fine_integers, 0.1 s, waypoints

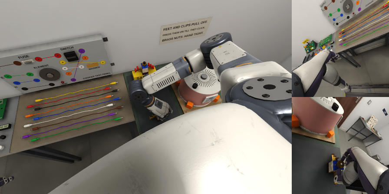R 303 -258 852, -1 0 -100, -74 -68 1, 17, tips 17 24 106, 17 70 108, 6 44 74, -10 40 66, -21 39 60. L 319 380 932, 0 0 -100, -100 0 0, 96, tips 15 12 123, 21 -106 124, 4 -106 125, -13 -107 122, -28 -104 102. Base. Head -34 60. Camera 105 -37 1525, 41 -28 -87, -56 -83 0
30316,-25793,85192,28766,-12615,-193,1744,1731,2410,10632,1694,6952,10756,634,4356,7412,-1008,4019,6602,-2141,3891,5968,31870,37965,93221,22222,-22204,-7,9600,1510,1199,12309,2107,-10567,12423,400,-10621,12529,-1252,-10688,12155,-2813,-10439,10221,0,0,0,-5943,10521

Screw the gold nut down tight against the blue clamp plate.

30236,-25769,85108,28733,-12676,-185,1228,1731,3010,10632,1744,6402,10756,636,4306,7370,-1013,3979,6579,-2086,3895,5943,31904,37966,93193,22222,-22204,-7,9600,1510,1198,12309,2107,-10567,12423,400,-10621,12529,-1252,-10688,12155,-2813,-10439,10221,24,57,1,-5962,10503
